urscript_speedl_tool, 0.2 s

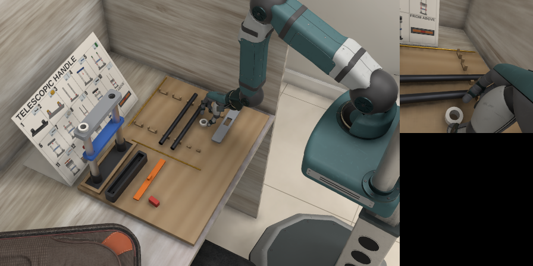R 30 1403 1167, -37 91 -16, -42 0 91, 24, tips 15 20 124, 15 74 125, 6 44 75. Base. Camera 1456, 0 79 62, 100 -1 0

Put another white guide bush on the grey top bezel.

speedl(in_tool([-0.002, 0.002, 0.045, 0.00, 0.00, 0.00]), a=5)
rq_move(190)
set_thumb([0.000, 0.000, 0.000])
set_index([0.000, 0.000, 0.000])
set_middle([0.000, 0.000, 0.000])
set_base([0.000, 0.000, 0.00])
